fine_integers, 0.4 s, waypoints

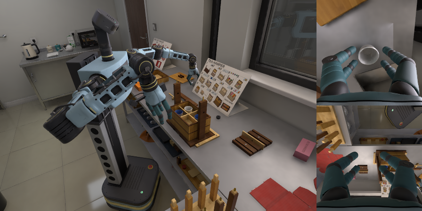R 413 -298 344, 18 15 -97, -67 74 -1, 47, tips 19 -32 131, 19 32 131, -19 32 131, -19 -32 131. L 471 625 41, 11 5 -99, 92 38 12, 57, tips 19 36 130, 19 -37 131, -19 -37 131, -19 36 131. Base. Camera 575 -839 753, -25 80 -54, 97 25 -9
41280,-29822,34373,-10446,27194,1060,4739,1864,-3209,13145,1857,3150,13091,-1857,3217,13116,-1857,-3180,13118,47092,62464,4059,16995,25549,1541,5691,1857,3648,13033,1857,-3664,13071,-1857,-3660,13083,-1857,3650,13059,0,0,0

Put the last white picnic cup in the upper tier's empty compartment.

41263,-29849,34362,-10446,27195,1066,4842,1864,-3223,13050,1857,3211,13093,-1857,3174,13120,-1857,-3145,13127,47092,62464,3459,17096,25474,1568,5168,1857,3148,13033,1857,-3165,13071,-1857,-3161,13083,-1857,3151,13058,0,26,-9
